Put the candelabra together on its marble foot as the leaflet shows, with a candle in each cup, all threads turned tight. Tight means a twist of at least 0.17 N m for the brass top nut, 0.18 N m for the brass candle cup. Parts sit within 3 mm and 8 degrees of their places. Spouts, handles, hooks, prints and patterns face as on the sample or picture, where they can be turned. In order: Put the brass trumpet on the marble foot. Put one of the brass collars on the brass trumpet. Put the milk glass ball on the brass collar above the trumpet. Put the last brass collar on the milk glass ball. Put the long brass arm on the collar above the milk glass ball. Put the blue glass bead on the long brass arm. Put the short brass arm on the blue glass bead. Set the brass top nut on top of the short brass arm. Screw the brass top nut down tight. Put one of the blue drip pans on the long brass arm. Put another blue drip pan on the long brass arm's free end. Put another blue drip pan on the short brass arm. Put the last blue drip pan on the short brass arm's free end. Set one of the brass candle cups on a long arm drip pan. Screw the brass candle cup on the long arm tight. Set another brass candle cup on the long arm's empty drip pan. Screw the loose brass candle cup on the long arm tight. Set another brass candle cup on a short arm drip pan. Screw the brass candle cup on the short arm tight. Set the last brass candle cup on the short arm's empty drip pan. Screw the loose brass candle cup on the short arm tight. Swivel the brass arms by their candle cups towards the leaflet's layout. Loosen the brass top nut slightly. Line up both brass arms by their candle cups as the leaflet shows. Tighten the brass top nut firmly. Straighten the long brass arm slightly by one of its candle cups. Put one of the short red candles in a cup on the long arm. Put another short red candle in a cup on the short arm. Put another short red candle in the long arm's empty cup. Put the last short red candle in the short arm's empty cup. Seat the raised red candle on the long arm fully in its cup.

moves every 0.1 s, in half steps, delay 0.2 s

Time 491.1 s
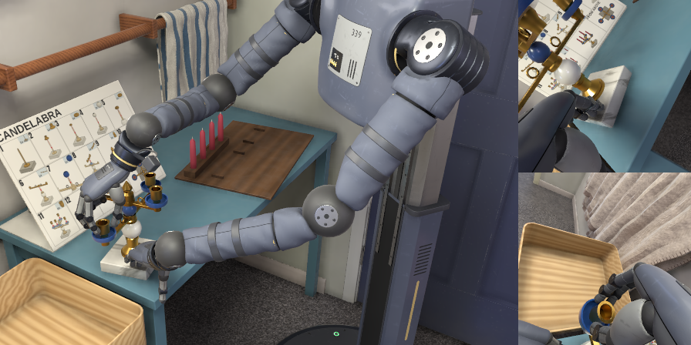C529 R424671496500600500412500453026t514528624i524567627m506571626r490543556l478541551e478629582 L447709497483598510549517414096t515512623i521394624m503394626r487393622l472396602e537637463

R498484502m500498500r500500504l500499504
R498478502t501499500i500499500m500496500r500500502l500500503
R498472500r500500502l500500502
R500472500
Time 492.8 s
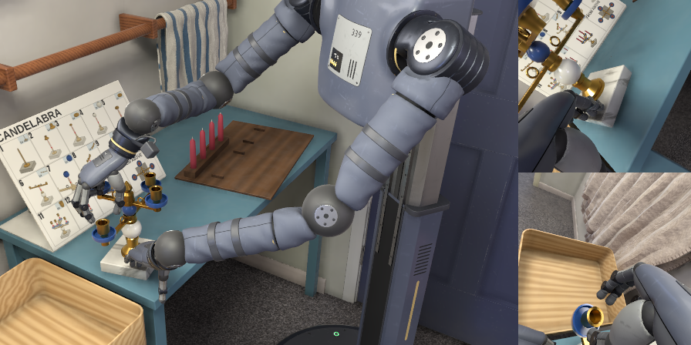C529 R424663496500600500412500453039t515520624i524574626m506574625r490540566l479540559e477627582 L447709497483598509549517414096t515512623i521394624m504393626r487393622l472396602e537637463

R492492501500510500500
R496494502500508500500
Lm500500501
hold
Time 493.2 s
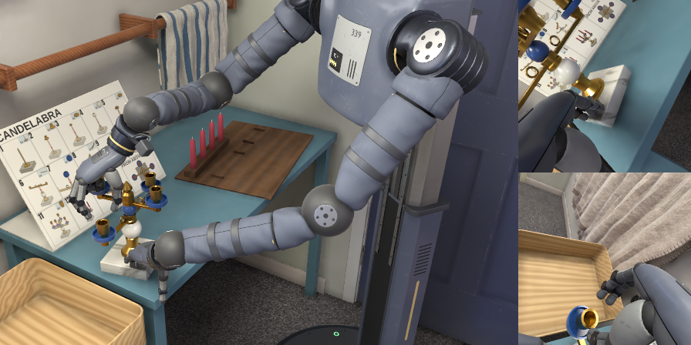C529 R423661497500600500408500460039t515520624i524574626m506574625r490540566l479540559e476627580 L447709497483598509549516414096t515512623i521394624m504393625r487393622l472396602e537637463

Lm500501501
R500504500
R500514498
R500524498500498498500
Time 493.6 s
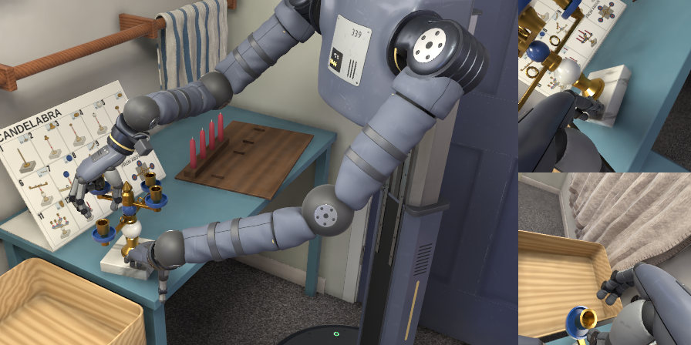C529 R422661497500600500407500462039t515520624i524574626m506574625r490540566l479540559e476627580 L447709497483598509549516414096t515512623i521394624m504393625r487393622l472396602e537637463

R500528500
R498526500
R498524500
R500522500
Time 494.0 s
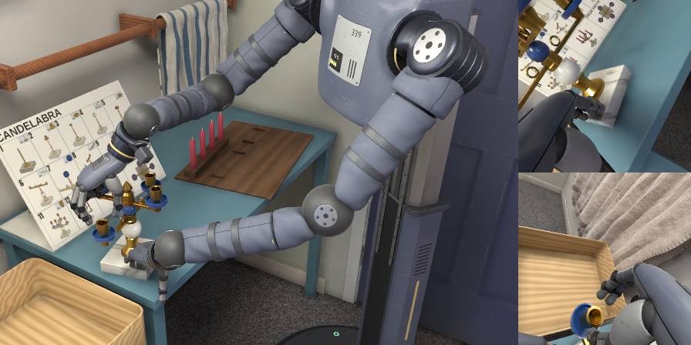C529 R423666497501600500408501461039t515520624i524574626m506574625r490540566l479540559e477628580 L447709497483598509549516414096t515512623i521394624m504393625r487393622l472396602e537637463

R500520500
R500516500
R500508500
hold
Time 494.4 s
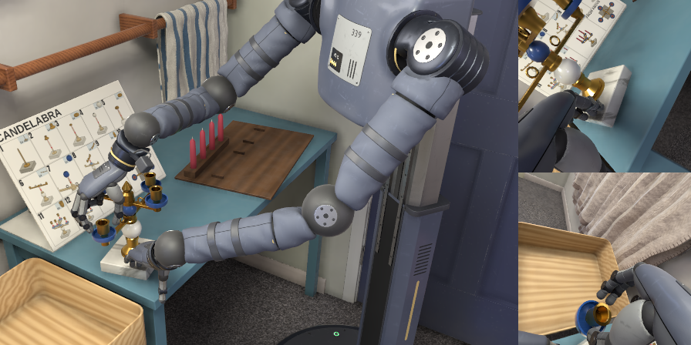C529 R423670497501600500408501462039t515520624i524574626m506574625r490540566l479540559e479629580 L447709497483598509549516414096t515512623i521394624m504393625r487393622l472396602e537637463

hold
R498500500500498500500t500504500i500494500m500495500 L500506500
L500508500
Rt500504500i500494500m500495500 L502510500
Rt500504500i500494500m500495500 L502512500m499501501
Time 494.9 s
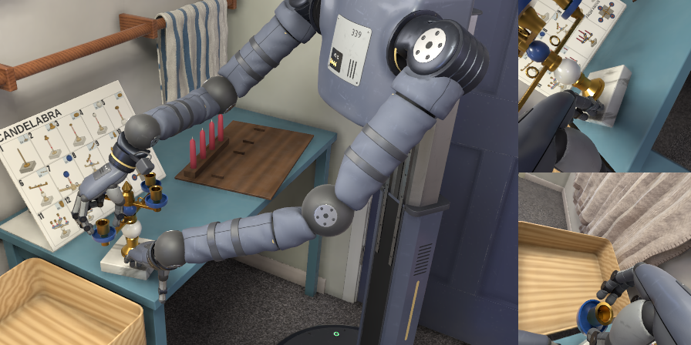C529 R423671496500600500408500461037t515520624i524573626m506573625r490540566l479540559e479629580 L447709497483598509549517414096t515512623i521394624m504393625r487393622l472396602e537637463

R500502500500502500500i500494500m500495500
Rt500503500i500494500m500495500
R498502500t500504500i500498499m500495500 L500512500
Rt500501500m500501500
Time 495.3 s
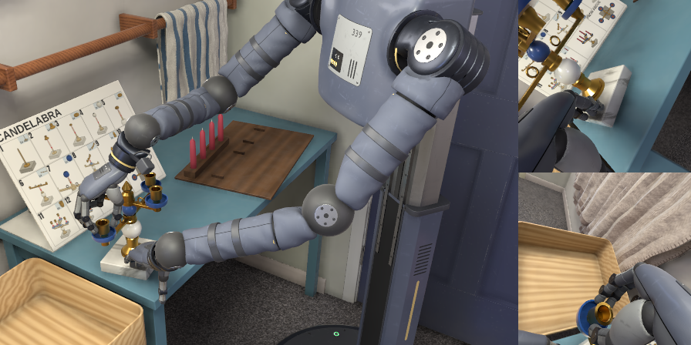C529 R423671497500600500408500461025t515525624i524565626m506566625r490540566l479540559e479629580 L447709497483598510549517415096t515512623i521394624m504393625r487393622l472396602e537637463

R500502500500498500500t500507498i499494498m500497498r500500499
R502502500500496500500t501515496i498490498m499493497r500500497l500500497
R502500500500496500500t501519495i498488497m499490496
R502500498500496500500t502518494i498487496m499489496r500500497 Lm499502502
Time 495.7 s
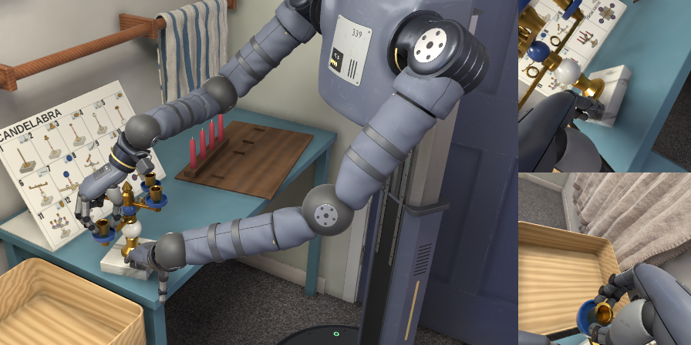C529 R423671496500600500408500461023t515527624i524564625m506565625r490540566l479540559e479629580 L447709497482598510549518415096t515512623i521394624m504393625r487393622l472396602e536637463

R504502498500496500500t502519494i498486496r500500497l501501498
R504500498500496500500l501501498
R504500498500496498500i497486495r500500497l500501498
R504500498500496498500i497487495m501488495l500500498 Lm499501501
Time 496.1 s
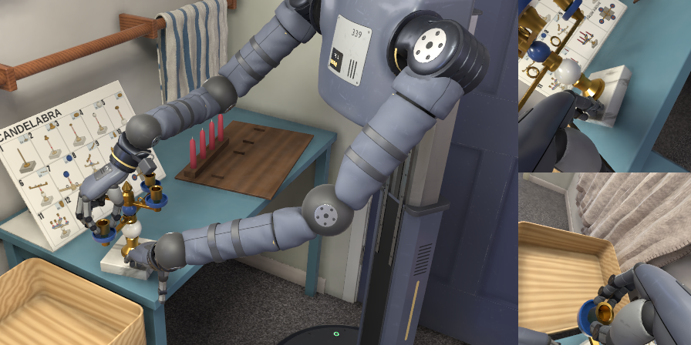C529 R423671496500600500409500458019t515529624i525563626m505564625r490540562l479540556e479629580 L447709497482598511549518414096t515512623i521394624m504394626r487393622l472396602e537637463

R506500498500496500500r500501497l500500498
R508500499500494500500
Rl500501498
Rt503518494r499501499
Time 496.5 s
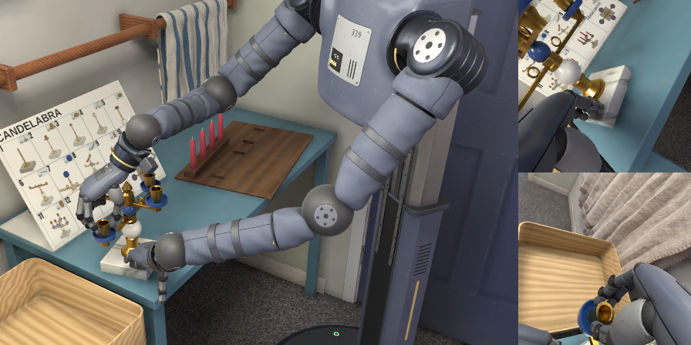C529 R424671496500600500410500456019t515529624i524562626m506564625r490540559l479541553e479629581 L447709497482598511549518414096t515512623i521394624m505394626r487393622l472396602e537637463

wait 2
R506500496500498498500r500501499 Lm498500500
R508500497
R510500497500496498500
Lm498500501
R510500497500496498500
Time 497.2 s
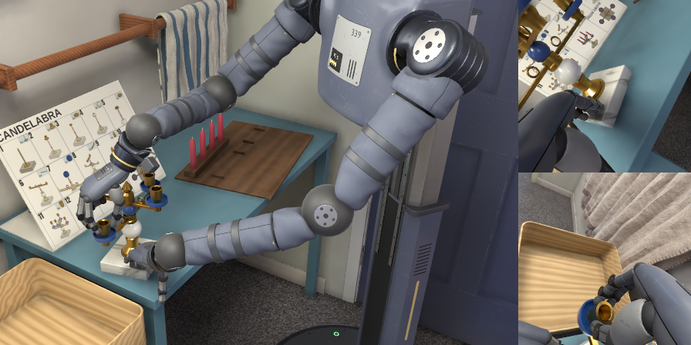C529 R424671496500600500411500454019t515530623i525563626m506565625r490542556l478542551e479629581 L447709497482598511549518414096t515512623i521394624m504394625r487393622l472396602e537637463

R512500497500494500500
hold
Lm497500501
hold
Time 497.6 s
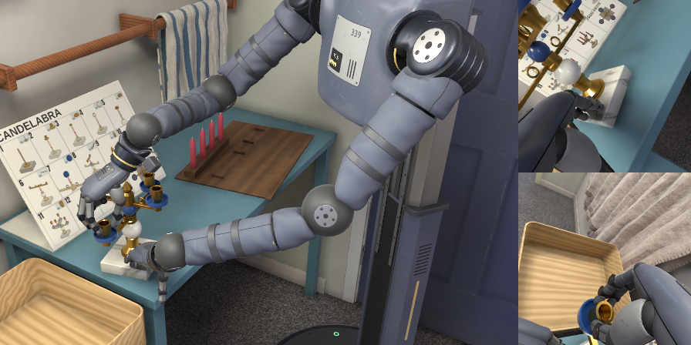C529 R424671496500600501412500452019t515530623i525563626m506565625r490542556l478542551e479629582 L447709497482598511548518414096t515512623i521394624m505394625r487393622l472396602e537637463

Lm497499502
Rt502512496i498488496m500490496r500501500
R506500498t501504499i499496499m500496499 L500510500
R502500498t500499500i500501500m500501500r500499500 L500508500
R500500498t500498500i499502500m500502500r500499500 L500506500m496498501
R500500498500498498500t500496500i500502500m500502500 L500506500m497498500
R498502498t500495500i500503500m500503500 L500506500
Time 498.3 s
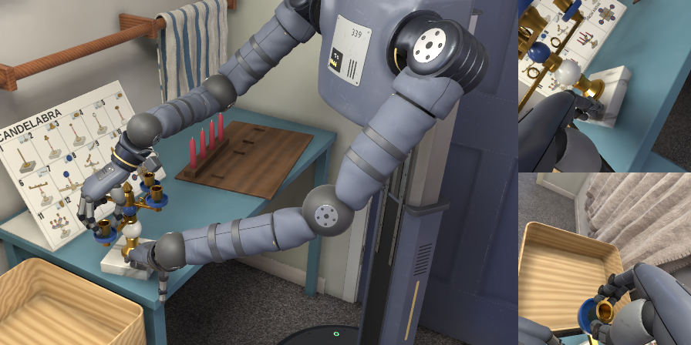C529 R424671496499600501413500451022t516530623i525566626m506567626r490542556l478542551e479629582 L447709497483598511548518414096t515512623i521394624m504395626r487393622l472396602e537637463

R498500498t500493500i499509499m501507499r500500503l500499501
R500496500t500494501i499508499m501507499r500499504l501498505
R500492500500502500500i499504500m500503500r500499507l500499504e494494504 Lm499499499
R498484502l500499503
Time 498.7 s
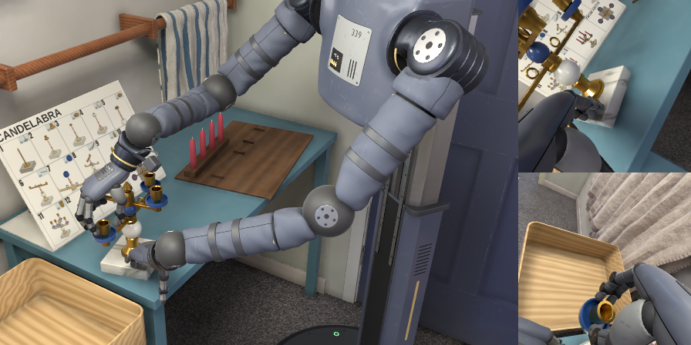C529 R424671496500600501413500451034t515523623i525572626m506573625r490541558l478541552e479629582 L447709497483598510549517414096t515512623i521394624m503393626r487393622l472396602e537637463

R498476502t500499500i500499500m500498500r500500504l500500502 Lm500500499
R498472500 L498504500
R498472500r500500502l500500502
R498482500 Lm500500501
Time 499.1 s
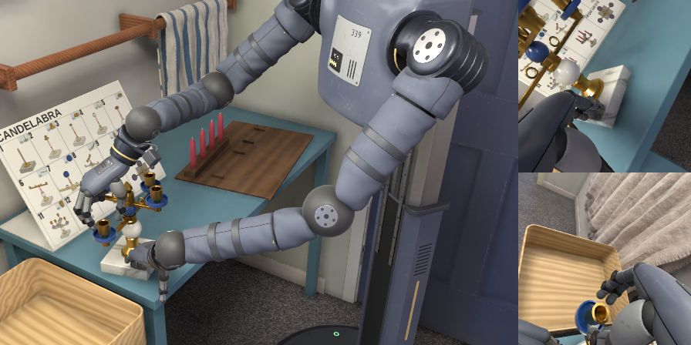C529 R425667496500600501413500451039t515520624i524574626m506574625r490541564l478540556e477628582 L447709497483598509549516414096t515512623i521394624m503393625r487393622l472396602e537637463

Rl500500502
Lm500500501
Rl501500501 Lm500500501
R502500502500498500500
R508496507498492500500
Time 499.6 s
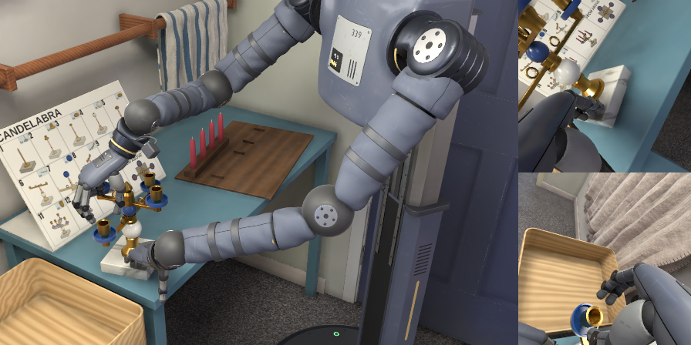C529 R424663496500600501413500451039t515520624i524574626m507574625r490540566l478540559e476626582 L447709497483598509549516414096t515512623i521394624m503393625r487393622l472396602e537637463

R515488515498484500500
R530476528500468500500 Lm500501500
R545466540500456500500
R556460551500444498500
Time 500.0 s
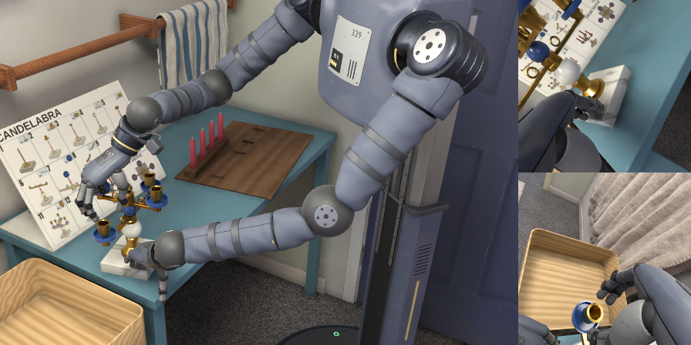C529 R426662498500600500416500446039t515520624i524574626m507574625r490540566l479540559e476626585 L447709497483598509549517414096t515512623i521394624m504393626r487393622l472396602e537637463

R566458557500438498500
R564464555498442500500
R556476549500450498500
R541492537500464498500
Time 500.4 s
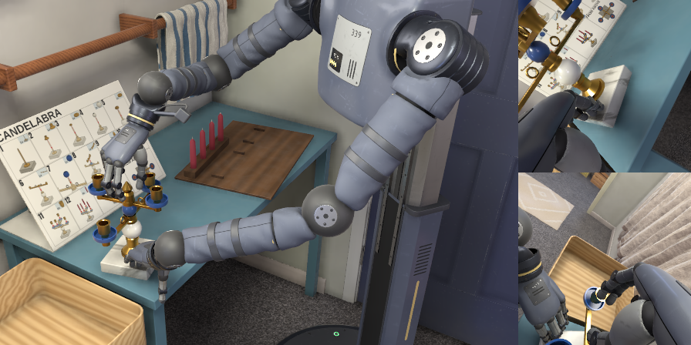C529 R438654508500600500444500417039t515520624i524574626m507574625r490540566l479540559e476621603 L447709497483598509549517414096t515512623i521394624m504394625r487393622l472396602e537637463

R528504524500478498500
R513506511
hold
R500500500
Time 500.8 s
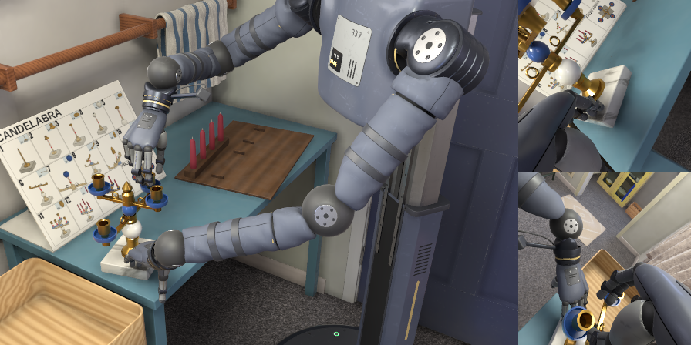C529 R448651517500600500469500405039t515520624i524574626m507574625r490540566l479540559e477617615 L447709497483598509549516414096t515512623i521394624m504394625r487393622l472396602e537637463

hold
R500502500 Lm500501500
R498512500
R500522498
R500526498
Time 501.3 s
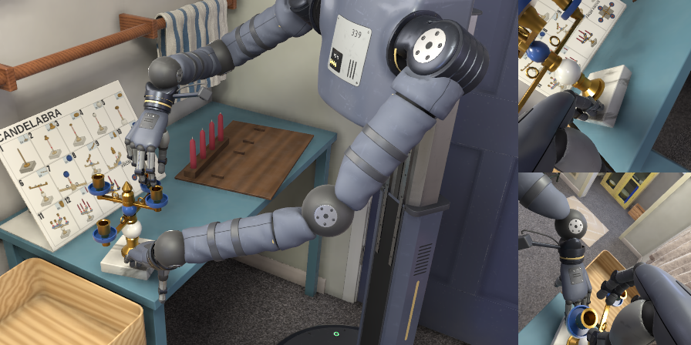C529 R449651517500600500469500405039t515520624i524574626m507574625r490540566l479540559e478617615 L447709497483598509549516414096t515512623i521394624m504393625r487393622l472396602e537637463

R500528500
R500524500
R498520500
R498518500 Lm500501501
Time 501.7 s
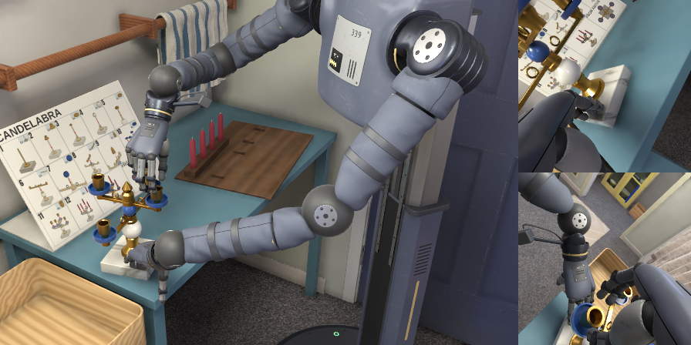C529 R449657517500600500470500405039t515520624i524574626m507574625r490540566l479540559e479619615 L447709497483598509549516414096t515512623i521394624m504393625r487393622l472396602e537637463

R500516500
R500510500
hold
hold
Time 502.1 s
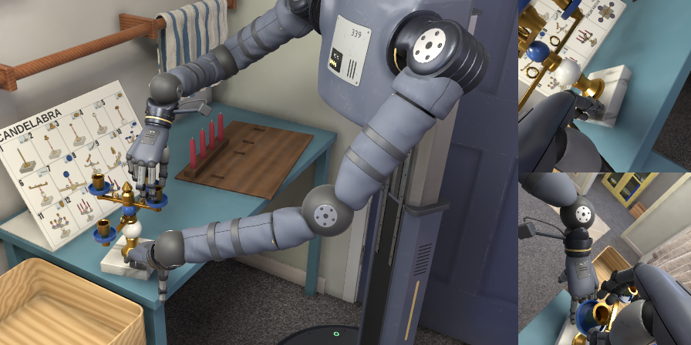C529 R449661517500600500469500405039t515520624i524574626m507574625r490540566l479540559e480620615 L447709497483598509549516414096t515512623i521394624m504394625r487393622l472396602e537637463

hold
R500500500500498500500t500504500i500494500m500495500 L502508500
L502512500
R498500500t500504500i500494500m500495500 L502516500
R498500500500502500500t500504500i500494500m500495500 L502520500
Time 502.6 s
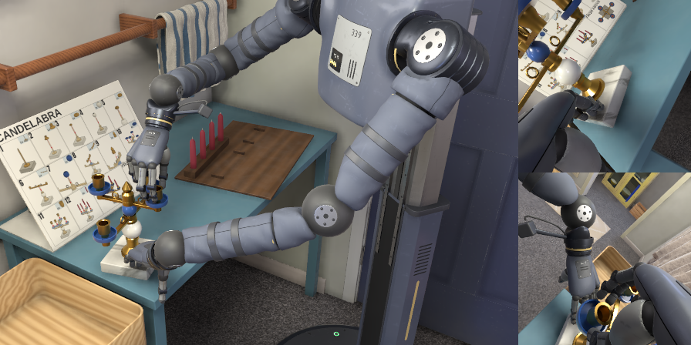C529 R449661517500600500470500405037t515521624i524573626m507573625r490540566l479540559e480620615 L447709497483598509549517414096t515512623i521394624m504393625r487393622l472396602e537637463

Ri500494500m500495500
R496502500500502500500t500503500i500494500m500495500
Rt500504500i500494500m499500500 Lm500502502
R498502502500498500500t499500500i499498500m500499500
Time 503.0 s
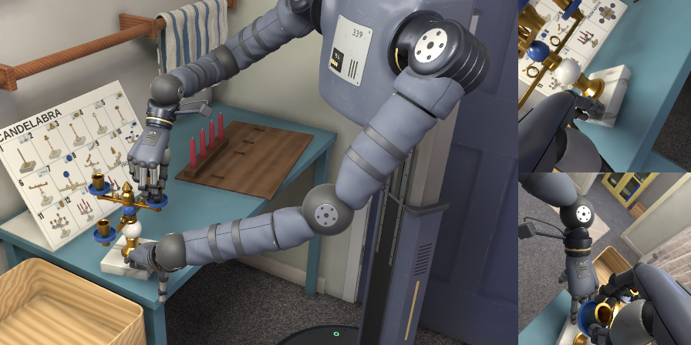C529 R449661517500600500470500405024t515526624i524564626m507566625r490540566l479540559e480620615 L447709497482598511549518415096t515512623i521394624m504393625r487393622l472396602e536637463

Rt501512497i498494498m500493497r500500499l500500499 Li500501500
R496502504500496498500t502523492i498489495m500487494r500500497l500500497
R496502504500496498500i498488495 Lm500503502
R498502504500496500500t502523492i498488495m499487495r500500497l501500498
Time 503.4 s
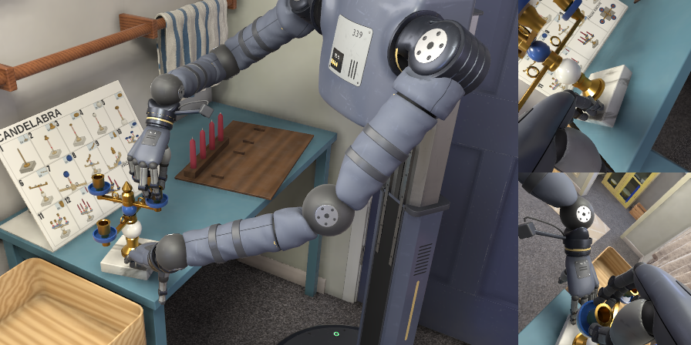C529 R449661516500600500470500405022t515526624i524562626m506566626r490540566l479540559e480620615 L447709497482598511549519415096t515512623i521394624m504393625r487393622l472396602e537637463

R498500506t502525491i497487495m499486494r500500497l501501498 Li500502501
R498500506500498500500t503528489i497485494m499484493l500501498 Li500500501
R498500506500496500500t503529488i497484493m499483492r500500497l500500498
R498500506500496500500i498484494r500500497l500500498 Lm499503502
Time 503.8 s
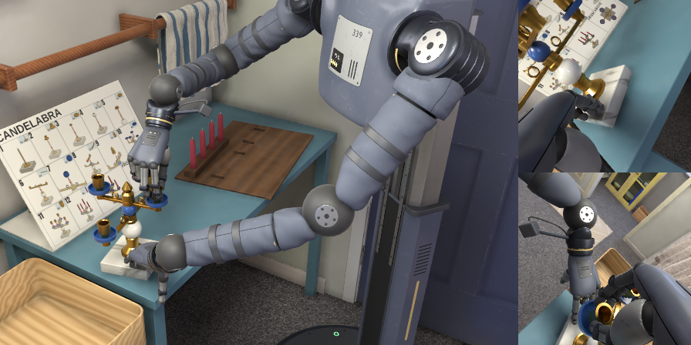C529 R449661517500600500473500404018t515529624i524561625m507565625r490540562l479540556e480619615 L447709497482598511549519415096t515512623i521394624m505393625r487393622l472396602e537637463

R497500508500496500500l500501498
Rr500501498l500501498
R498500506500496498500
R497500508
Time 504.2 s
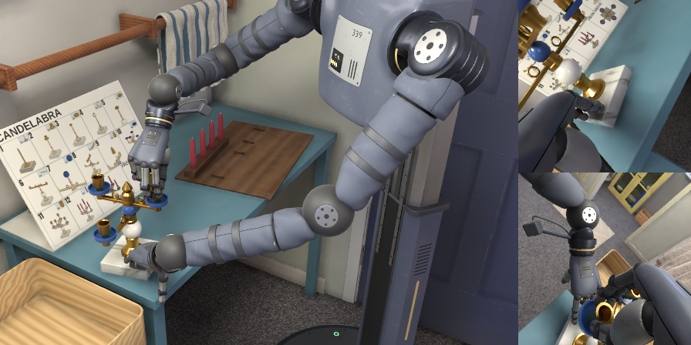C529 R449661517500600500476500403018t516530623i524561625m507565625r490540559l479541553e480619616 L447709497482598511549519415096t515512623i521395624m505393625r487393622l472396602e537637463

Rt502527489i496483493m499482492r499501499l500501499 Lm499504501
Li500499499
Lm498504501
Rr500501499
R497500508502498500500 Li501497499
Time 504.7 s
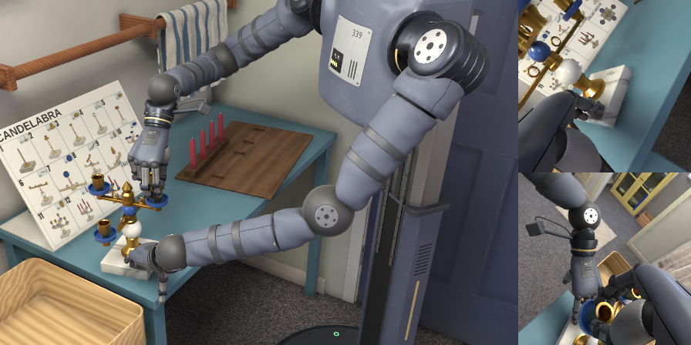C529 R449661517500600499478499403018t516531623i523562625m507565625r490542557l478542551e480619616 L447709497482598511549519415096t515512623i521395625m504393625r487393622l472396602e537637463

hold
hold
R497500508500498500500
R497500510 Lm499504502
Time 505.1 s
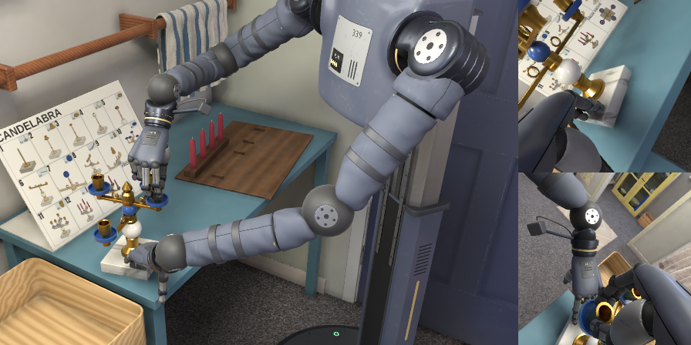C529 R449661517500600500479500402018t516531623i523562625m507565625r490542556l478542551e480619616 L447709497482598511548519415096t515512623i521395624m504393625r487393622l472396602e536637463

R497500510500498500500
R497500510502498498500
R497500510502498498500 Lm498505502
Li500498499m498505502
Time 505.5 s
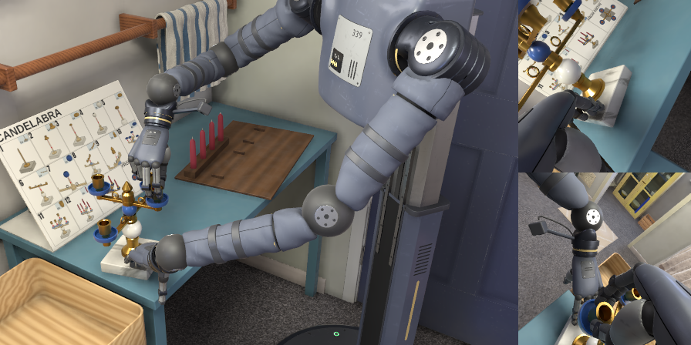C529 R449661518500600499480499402018t516531623i523562625m507566625r490543556l478542551e480618616 L447709497482598511548519415096t515512623i521394624m504393625r487393622l472396602e537637463

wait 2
Rt501526490 Lm498505502
R497500510500498500500
Lm498506502
R497500512502498500500
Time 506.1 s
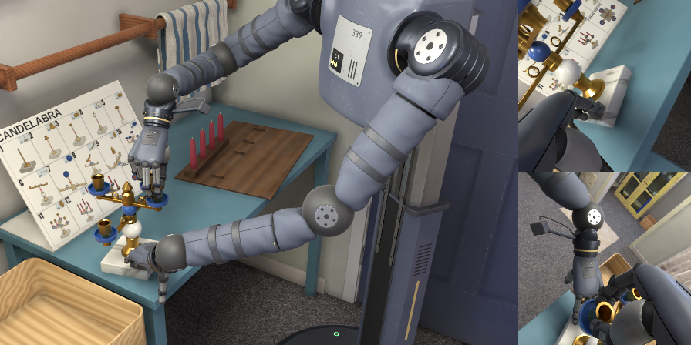C529 R449661518500600500481500402018t516531623i523562625m507566625r490543556l478542551e480618616 L447709497482598512548519415096t515512623i521395624m504393625r487393622l472396602e537637463

R497500512502496500500 Li501497499
hold
Li501497499
hold
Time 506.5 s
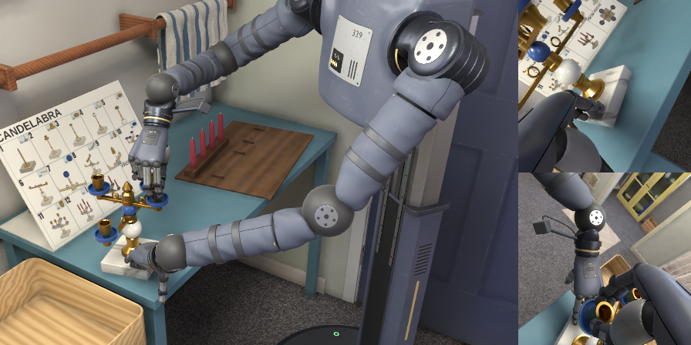C529 R449661518500600499484499401018t516532623i523563625m507566625r490543556l478542551e479618617 L447709497482598512548519415096t515512623i521395624m504393625r487393622l472396602e536637463

Rt499525490i498481493 Li500501500
Li499502501
Rt500529487i497479492m498479490
R497502512502498498500t500532485i496479491m498477489 Lm498506502
Ri496478491
R497500512502498500500t501532485
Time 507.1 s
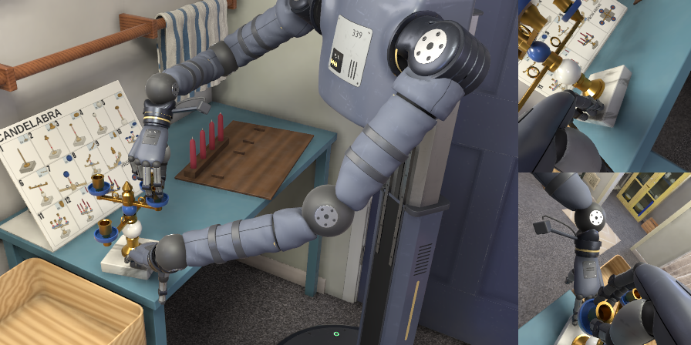C529 R449661518500600499484499401017t516532623i524562625m506566625r490543556l478542551e479618617 L447709497482598512548519415096t515512623i521393624m504393625r487393622l472396602e537637463

R497500514500496500500 Lm498507502
Ri496479491
R495500514502498498500
hold
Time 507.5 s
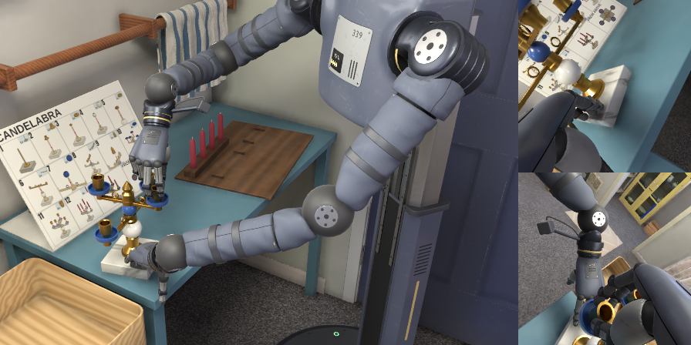C529 R450661518500600499486499401016t515532623i525561625m504566625r490543556l478542551e479618617 L447709497482598512548519414096t515512623i521394624m504393625r487393622l472396602e536637463

R495500510502500500500
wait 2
R495500512 Lm497508502
R495500512502498500500
R495500512502496500500
R495500514t500531486m501476488
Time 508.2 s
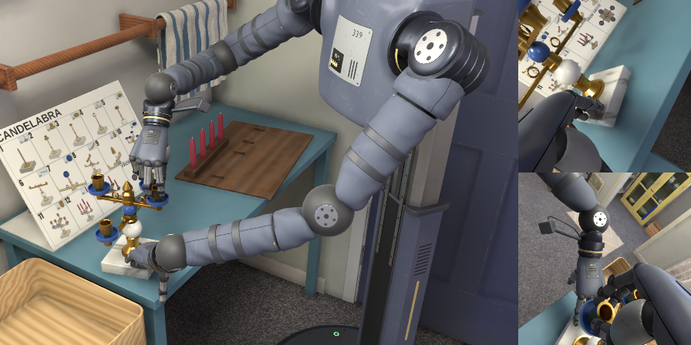C529 R450661519500600499488499401016t516533623i525561625m504566626r490543556l478542551e479617617 L447709497482598512548519414096t515512623i521394624m504393625r487393622l472396602e536637464

R495500514502498498500
R495500514502498498500
Rt500529486i494477490
hold
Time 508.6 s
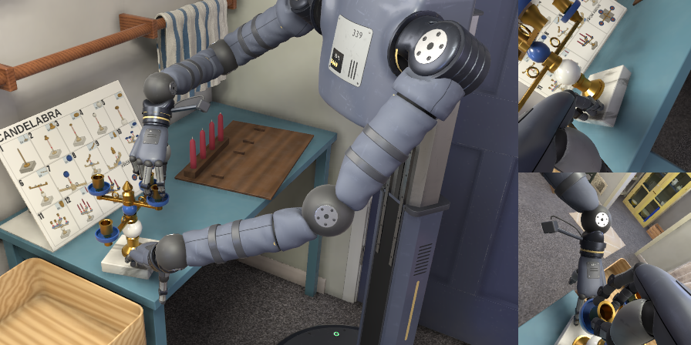C529 R450661519500600499490499401014t516534623i525562625m499564625r490543556l478542551e479617617 L447709497482598512548519414096t515512623i521394624m504393625r487393622l472396602e536637464

Rt499528486i496475489m507477488
Ri501476490 Lm497509502
Rt500522491i502479493m507479489
R490500503500510500500t500508498i500494499m503494498 L498514496e494496494
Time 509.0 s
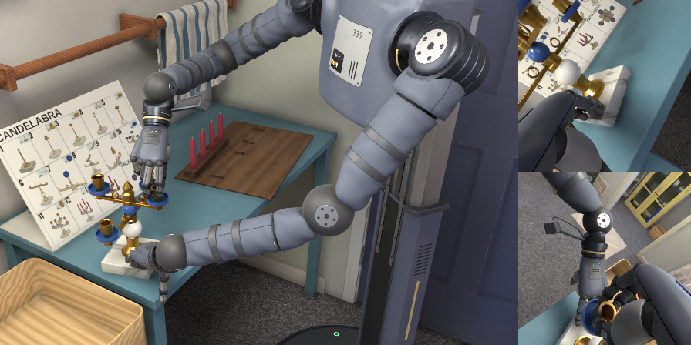C529 R450661519501600500491500400016t514534623i519564626m498565625r490543556l478542551e479617617 L447709497482598512548519414096t515512623i521394624m504393625r487393622l472396602e536637464

R492500495500518500500t499499500i494502500m499501500 L498510496
R494500494502520500500t498498500i495503500m497502500 L498506496
R491500491502520502500t499497500i497503500m498503500 L498504496
R489500489500516502500t499497500i498503500m498504500 Lm499508502
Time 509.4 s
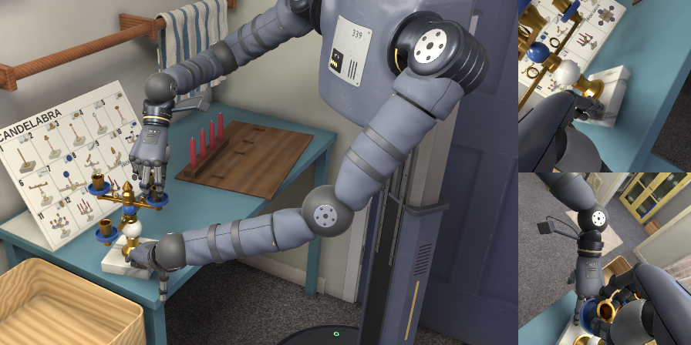C529 R450661519501600499484499401018t515532623i522565626m499565625r490543556l478542551e479618617 L447709498482598511548518414096t515512623i521394624m503394625r487393622l472396602e536637462

R493500491500512500500t500490500i501508499m502508500r500500503l501498503
R498498494t500490500i503506499m505505500r500499504l500499503 L501508492m499506501
R498496496500502500500t500491500i504503499m507503500r500498507l500499504 Lm499505501
R498490498t500497501l500499502 Lm500506501
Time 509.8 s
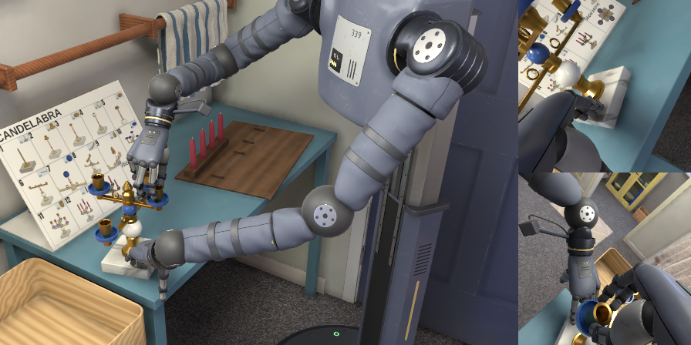C529 R449661518500600500472500404030t515525624i519571626m497571625r490542557l478542552e480619616 L447709498483598510548517414096t515512623i521394624m503396626r487393622l472396602e536637462

R500482500t500501501m504500500r500501503l501497504 Lm500506501
R498470500i501500500r500500502l501498503 L500508496m500505500
R498466500r500500502l500500503
R500478500l500500501
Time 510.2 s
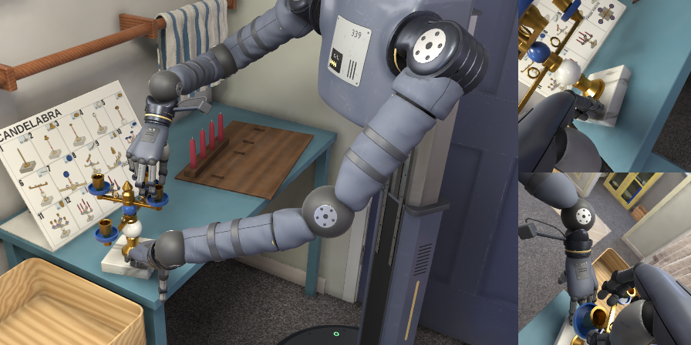C529 R449658517500600500472500404040t515518624i523574625m505573625r490541563l478539556e479619615 L447709497483598510549517414096t515512623i521394624m503395626r487393622l472396602e537637462

Rr500499501l500500501 Lm500504501
hold
hold
R490498501500504500500t500503499m500499499
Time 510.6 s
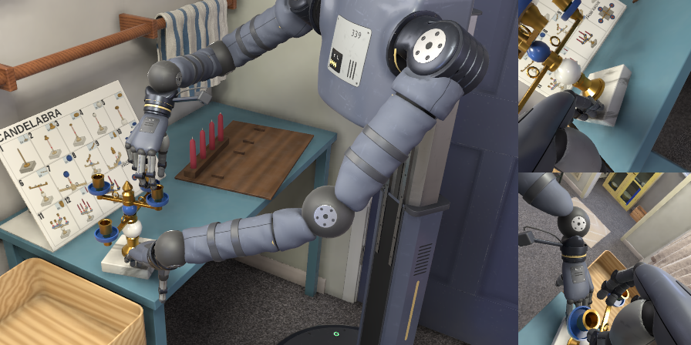C529 R449654517500600500471500404039t515520625i524574625m506573625r490540566l479539559e478617615 L447709497483598510549517414096t515512623i521394624m503395625r487393622l472396602e537637462

R477496506500510500500t501510498i500496500m500496499r500501499l500501499 Lm500504501
R461496513500514500500t500504499i500499500m500499500r500501500l500500501e494488504
R446500518500516498500t501509498i499496499m500496499r500500499l501501499
R440504519500512500500t500496501i500500501m500500501r500500501l501500501 Lm501504501
R442510518500508500500 Lm501503501
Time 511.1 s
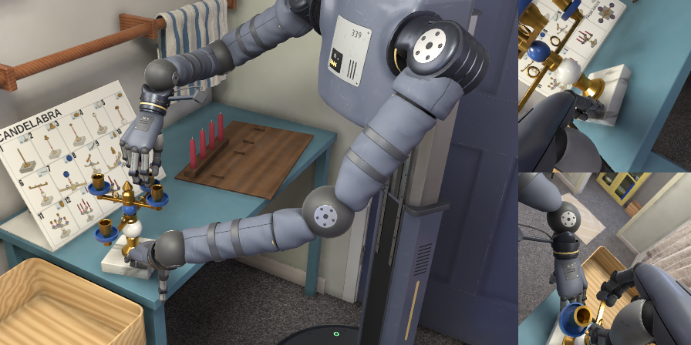C529 R445653518500600500467500406031t515525624i524572625m506571624r490540565l478539559e477616616 L447709497483598510549517414096t515512623i521394624m503394625r487393622l472396602e537637462

R457510515500506500500i501501501m500502501r500500501
R473508508
R488504503
hold
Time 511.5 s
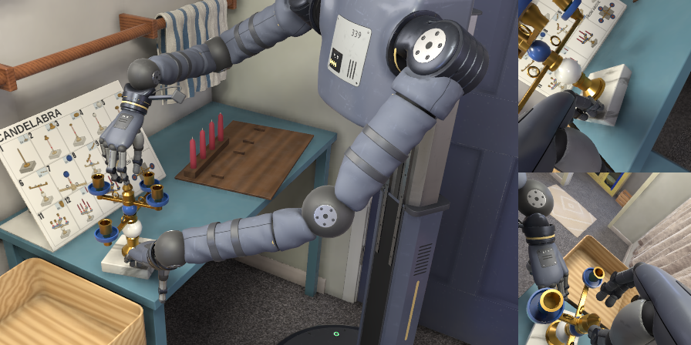C529 R432655522501600500459500409033t515523624i524571626m506571625r490541566l479539560e476615616 L447709497483598510549517414096t515512623i521394624m504394625r487393622l472396602e537637462

R500500500
Lm500503500
R500502500
R500514500 Lm500502500
R500526500
